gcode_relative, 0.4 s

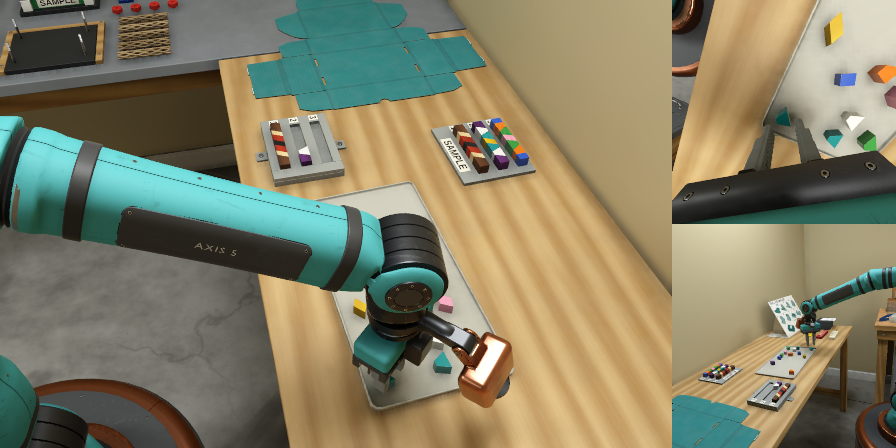R 510 -296 47, 0 0 -100, 95 31 0, 29. Camera 215 -580 758, 41 55 -73, 80 -60 0

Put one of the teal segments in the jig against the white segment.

G91 G1 X-0.7 Y0.9 Z-12.6
